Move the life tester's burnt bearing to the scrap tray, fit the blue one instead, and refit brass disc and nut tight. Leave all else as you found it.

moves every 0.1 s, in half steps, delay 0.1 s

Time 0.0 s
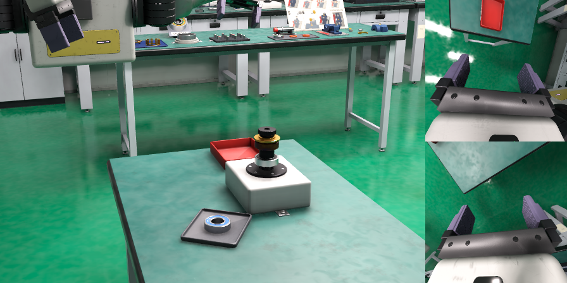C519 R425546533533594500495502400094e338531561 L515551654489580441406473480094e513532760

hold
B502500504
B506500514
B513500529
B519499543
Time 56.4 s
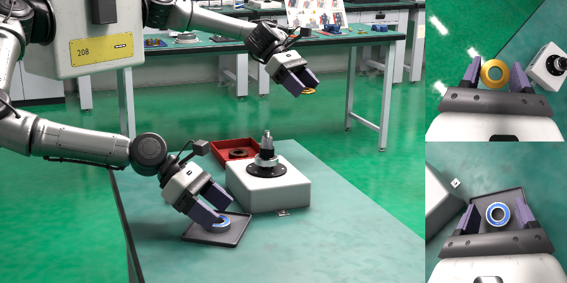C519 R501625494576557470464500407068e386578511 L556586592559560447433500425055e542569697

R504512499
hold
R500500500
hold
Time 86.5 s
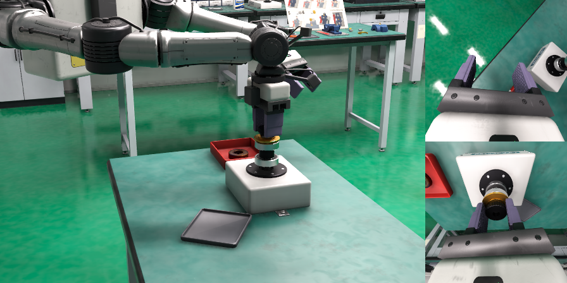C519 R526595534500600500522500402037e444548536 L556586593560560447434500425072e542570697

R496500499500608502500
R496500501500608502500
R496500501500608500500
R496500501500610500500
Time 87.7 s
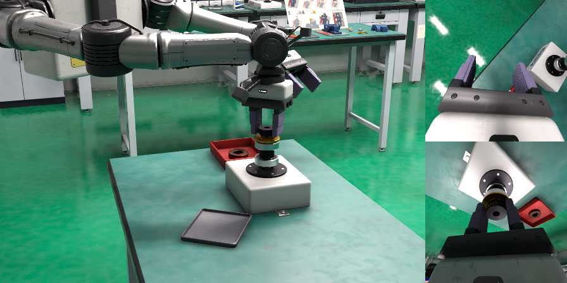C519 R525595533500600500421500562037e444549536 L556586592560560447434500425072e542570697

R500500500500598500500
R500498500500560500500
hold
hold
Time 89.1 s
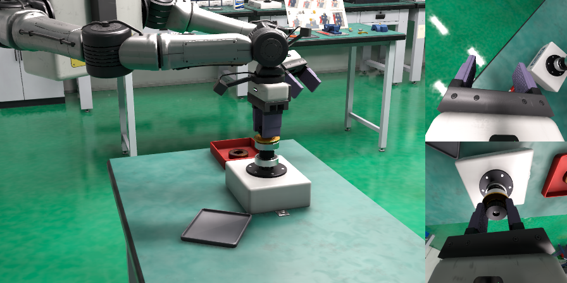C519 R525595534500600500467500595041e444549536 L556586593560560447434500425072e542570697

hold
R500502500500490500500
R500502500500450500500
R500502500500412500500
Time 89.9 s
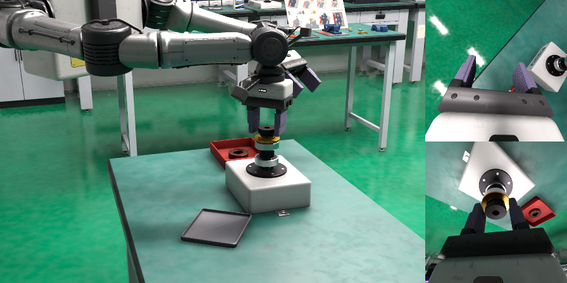C519 R525595534500600500404500527047e444549536 L556587592560560447434500425072e542570697

R500500500500392500500
R500500502500392500500
R500500500500390500500
R500500500500392500500
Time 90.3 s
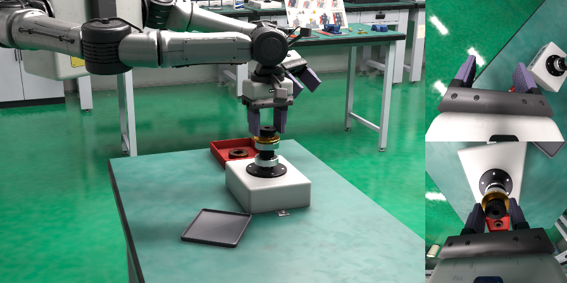C519 R525595534500600500415500447047e444548536 L556587592560560447434500425072e542570697

R500500500500392500500
R500500500500392500500
R500500498500392500500
R500500500500392502500
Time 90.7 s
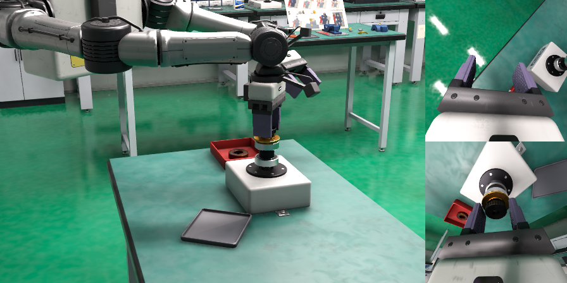C519 R525595534500600500480500402047e444548536 L556586592560560447434500425072e542570697

R500500500500392502500
R500500500500392500500
R500500500502392500500
R500500500500392500500
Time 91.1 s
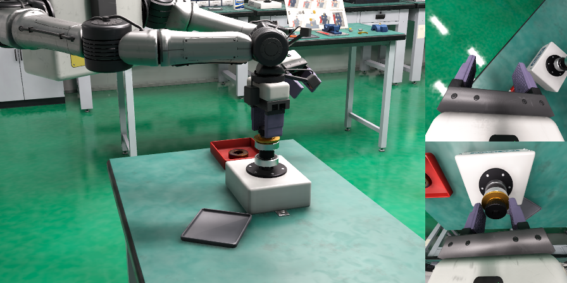C519 R525595534500600500558500419047e444547536 L556587592560560447434500425072e542570697

R500500500500392500500
R500500500500392500500
R500500500500392500500
R500498500500392500500
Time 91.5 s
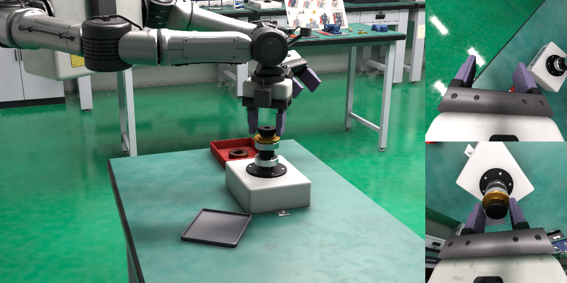C519 R525595534500600500599500487047e444547536 L556586592560560447434500425072e542570697

R500498500500392500500
R500500500500392500500
R500500500500392500500
R500500500500390500500
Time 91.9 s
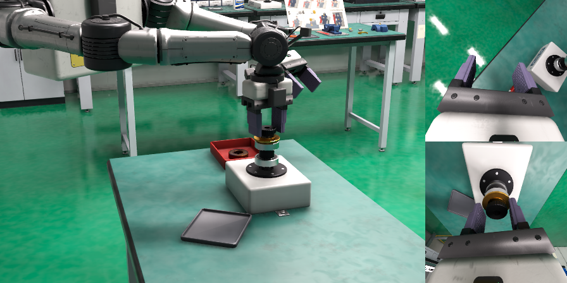C519 R525595534500600500577500564047e444546536 L556587592560560447434500425072e542570697

R500500500500392502500
R500500500500402502500
R500500500500442500500
R500500500500480500500
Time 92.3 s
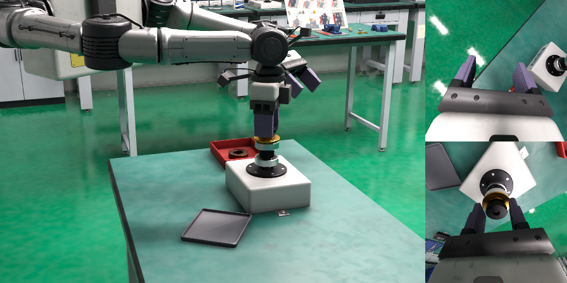C519 R525595534500600500522500598047e444546536 L556586592560560447434500425072e542570697

hold
hold
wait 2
R500502500
hold
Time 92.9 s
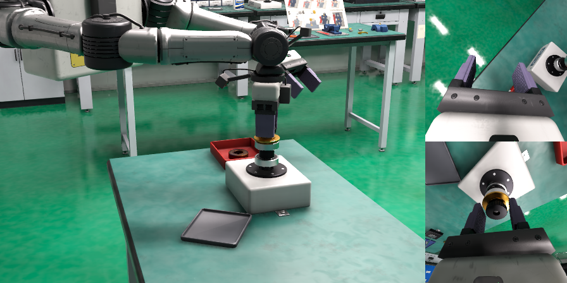C519 R525595534499600500521500598047e444546536 L556587592560560447434500425072e542570697

hold
R500500500500500500483
hold
hold
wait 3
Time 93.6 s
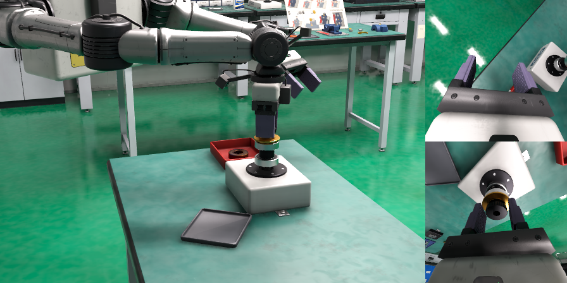C519 R525595534499600500521500598037e444546536 L556586592560560447434500425072e542570697

hold
R500500500500528500500
R500500500500572500500
R500500500500600500490
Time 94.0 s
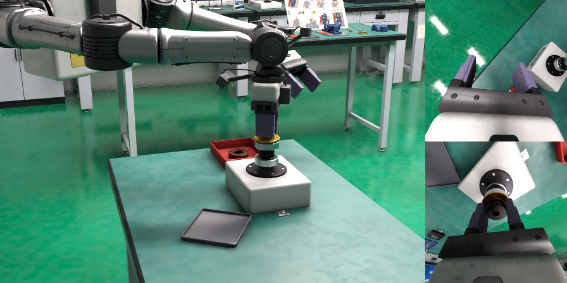C519 R525595534499600500536500593037e444546536 L556586593560560447434500425072e542570697

R500500500500608500500
R500500498500610500500
R500500498500608500500
R500500498500608500500
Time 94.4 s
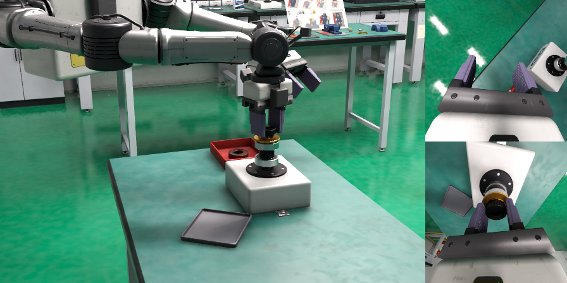C519 R526595534499600500592500538037e444547536 L556586593560560447434500425072e542570697

R498500498498610500500
R498500498498608500500
R498500498500608500500e498508498
R498500498500608500500
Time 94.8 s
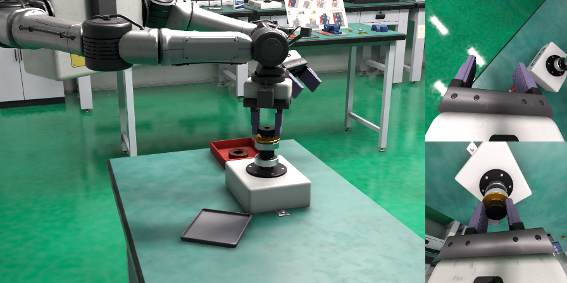C519 R526595534500600500591500459037e444547536 L557586593560560447434500425072e542570697

R498500498500610500500
R498500498500608500500
R496500499500608500500
R496500499500608500500
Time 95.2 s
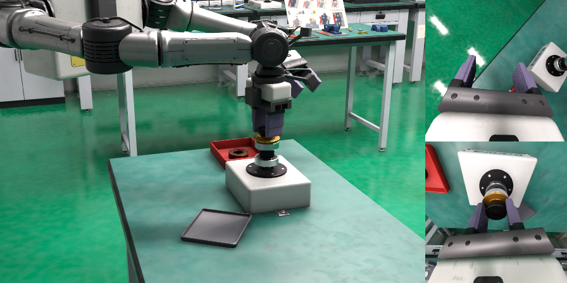C519 R526595534500600500532500405037e444548536 L557586592560560447434500425072e542570697

R496500499500608502500
R496500501500610502500
R496500501500608502500
R496500501500608502500
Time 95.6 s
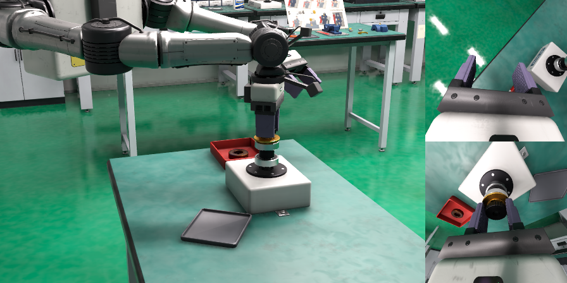C519 R526595534500600500452500412037e444548536 L557586592560560447434500425072e542570697

R496500501500608502500
R496500501500608502500
R496500501500608500500
R498500502500608500500
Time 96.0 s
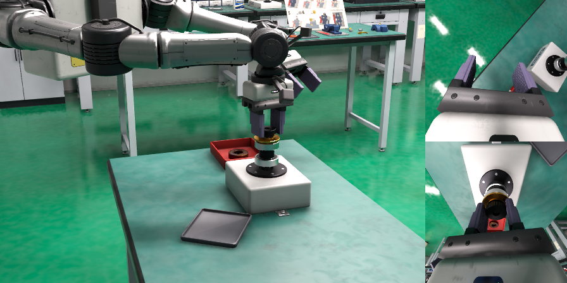C519 R526595533500600500403500474037e444549536 L557586592560560447434500425072e542570697

R498500502500610502500
R498500502500608500500
R498500502500608500500
R498500502502608500500
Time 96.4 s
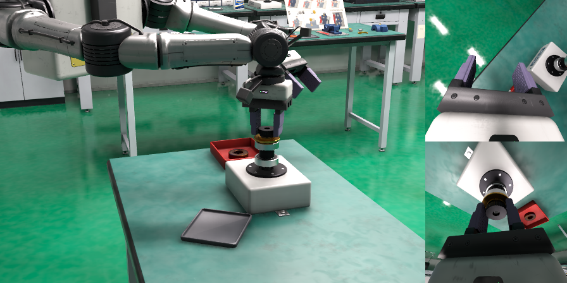C519 R526595533500600500415500553037e444549536 L556586592560560447434500425072e542570697

R498500502502608500500
R500500500500580500500
R500500500500536500500
hold
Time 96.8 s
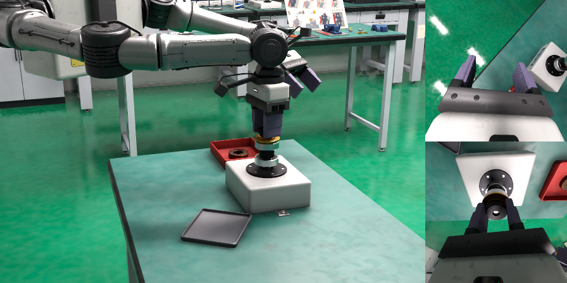C519 R525596534500600500466500594037e444550536 L556587592560560447434500425072e542570697

hold
R500500500500500500510
hold
hold
hold
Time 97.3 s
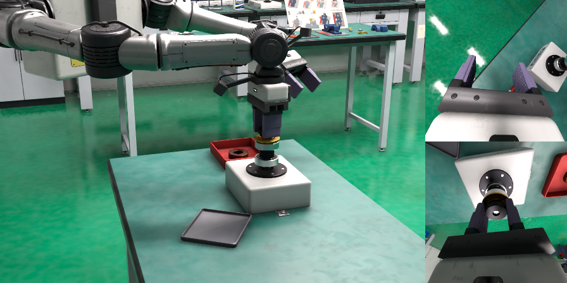C519 R525596534500600500467500594045e444550536 L556587592560560447434500425072e542570697

hold
hold
R500500500500490500500
R500500500500450500500
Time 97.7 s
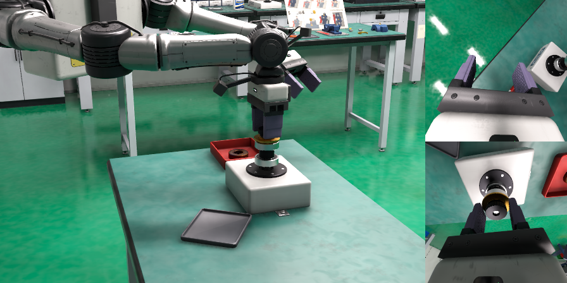C519 R525596534500600500464500593047e444550536 L556587592560560447434500425072e542570697

R500500500500412500500
R500500500500396500500
R500500500500394500500
R500500500500392500500
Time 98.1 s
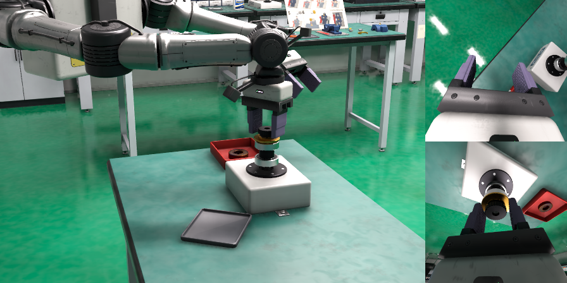C519 R525596534500600500411500546047e444549536 L556586592560560447434500425072e542570697

R500500500500392500500
R500498500500392500500
R500498500500392500500
R500500500500392500500
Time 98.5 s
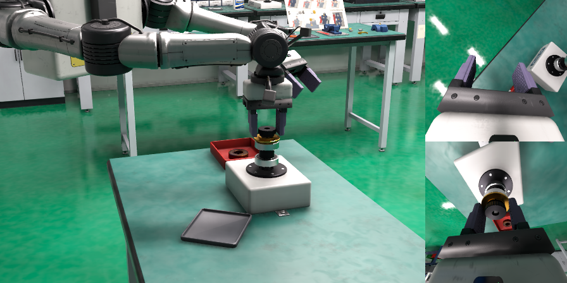C519 R525595534500600500406500467047e444548536 L556586592560560447434500425072e542570697

R500500500500392500500
R500500500500392500500
R500500500500392500500
R500500500500392500500
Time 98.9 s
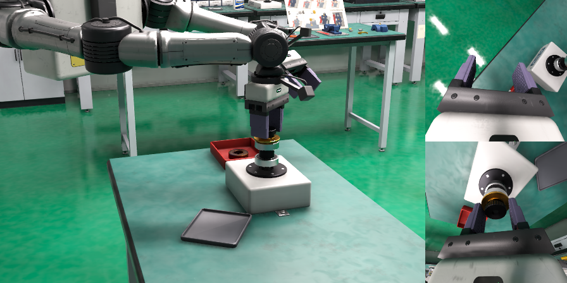C519 R525595534500600500460500409047e444548536 L556586592560560447434500425072e542570697

R500500500500392500500
R500500500500392500500
R500500500500394500500
R500500500500394500500
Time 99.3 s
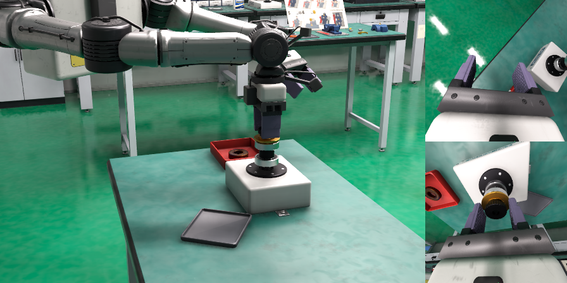C519 R525595534500600500539500408047e444547536 L556586592560560447434500425072e542570697

R500500500500392500500
R500500500500392500500
R500500500502392500500
R500500500502392500500
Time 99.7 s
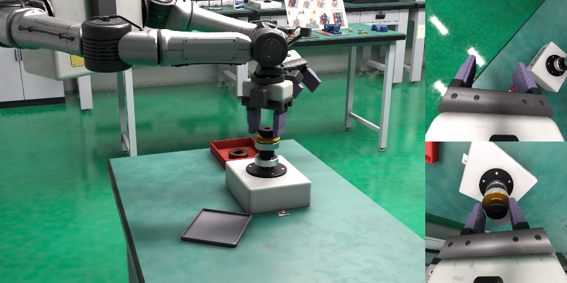C519 R525595534500600500594500465047e444547536 L556587592560560447434500425072e542570697

R500500500500394500500
R500500500500392500500
R500500500500392500500
R500500500500392500500
